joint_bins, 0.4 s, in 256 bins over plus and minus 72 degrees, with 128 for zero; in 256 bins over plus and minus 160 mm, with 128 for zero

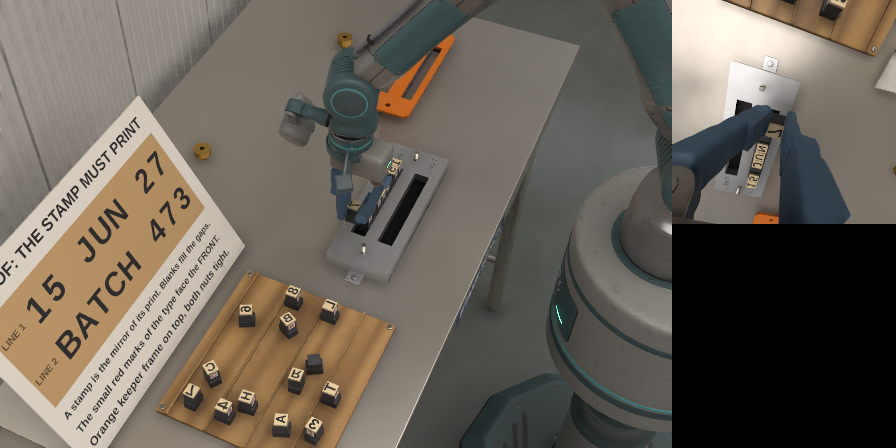R joints 3 27 115 0 37 106, 517 -24 81, 2 0 -100, 95 -33 2, 17. Torso joints 180. Base. Camera 446 913 1129, 6 -65 -76, -100 -10 0

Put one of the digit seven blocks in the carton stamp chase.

129 130 129 128 125 127 35 128 128 128 128
